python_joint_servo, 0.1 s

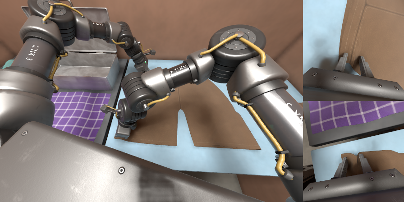R joints 100 -23 -102 108 -51 -6 -65, 252 210 867, -10 38 -92, 97 25 0, 36. L joints 104 29 -125 82 -39 23 75, 636 195 868, 11 -40 -91, -97 -25 -1, 36. Torso joints 665. Base. Head 17 54. Camera 119 21 1351, 56 17 -81, 30 -96 0
right.servo_j([1.739, -0.402, -1.783, 1.879, -0.896, -0.111, -1.126])
right.gripper.move(0.036)
left.servo_j([1.813, 0.511, -2.177, 1.432, -0.686, 0.404, 1.317])
left.gripper.move(0.036)
torso.move(0.665)
base.move(0.000, 0.000, 0.000)
head.move(0.300, 0.949)

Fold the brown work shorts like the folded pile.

right.servo_j([1.735, -0.404, -1.792, 1.861, -0.897, -0.102, -1.140])
right.gripper.move(0.030)
left.servo_j([1.808, 0.516, -2.176, 1.441, -0.686, 0.403, 1.320])
left.gripper.move(0.029)
head.move(0.301, 0.949)
